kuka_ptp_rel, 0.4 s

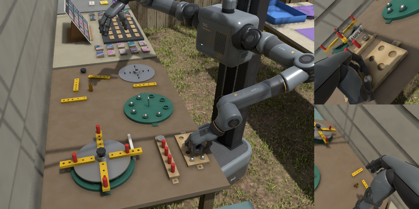R joints 59 86 -28 122 81 -87 50, 549 -264 339, 0 0 -100, 100 0 0, 96, tips 17 -13 122, 29 106 123, 6 107 125, -18 107 121. L joints 29 92 -49 111 93 -33 -12, 541 364 14, 0 0 -100, -82 57 0, 11, tips 17 -27 107, 26 -65 109, 6 -44 75, -13 -40 66. Torso joints 566. Base. Camera 1182 962 871, -48 -66 -58, -81 59 0

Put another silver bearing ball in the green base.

L: PTP_REL {A1 -0.08, A2 -0.26, A3 -0.13, A4 -0.17, A5 -0.25, A6 0.12, A7 0.01}
L: GRIP(5.9)
L: SET_thumb({thumb_x 0.0, thumb_y 1.3, thumb_z -1.2})
L: SET_index({index_x -0.4, index_y 1.3, index_z -0.9})
